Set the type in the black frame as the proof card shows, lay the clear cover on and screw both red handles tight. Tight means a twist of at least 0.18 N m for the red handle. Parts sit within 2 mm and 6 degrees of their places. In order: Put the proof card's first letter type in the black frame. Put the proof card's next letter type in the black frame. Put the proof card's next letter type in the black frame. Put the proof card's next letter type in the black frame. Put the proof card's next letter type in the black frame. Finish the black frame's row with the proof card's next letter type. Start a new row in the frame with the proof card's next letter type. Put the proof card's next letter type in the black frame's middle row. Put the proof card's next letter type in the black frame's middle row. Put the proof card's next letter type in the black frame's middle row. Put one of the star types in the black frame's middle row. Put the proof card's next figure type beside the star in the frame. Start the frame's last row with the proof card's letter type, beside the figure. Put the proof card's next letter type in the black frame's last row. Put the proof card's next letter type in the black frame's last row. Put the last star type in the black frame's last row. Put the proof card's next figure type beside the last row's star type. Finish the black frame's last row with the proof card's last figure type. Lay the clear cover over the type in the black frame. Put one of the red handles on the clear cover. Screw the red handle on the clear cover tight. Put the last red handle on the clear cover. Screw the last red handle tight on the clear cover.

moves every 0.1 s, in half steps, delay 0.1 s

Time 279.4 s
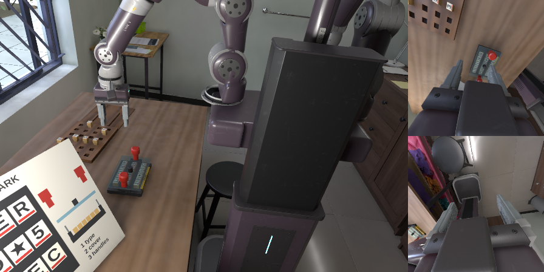C532 R614596506500600501600500491094e614485463 L437620448500600500600500506060e480509450

hold
hold
hold
hold
hold
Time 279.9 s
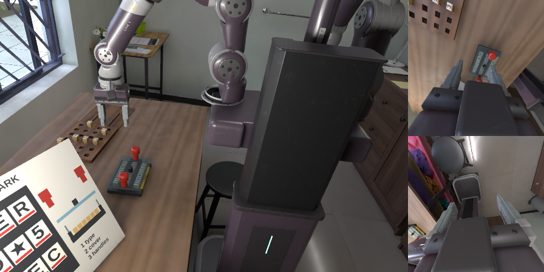C532 R614596506500600501600500491094e614485463 L437620448500600500600500506060e480509450

done
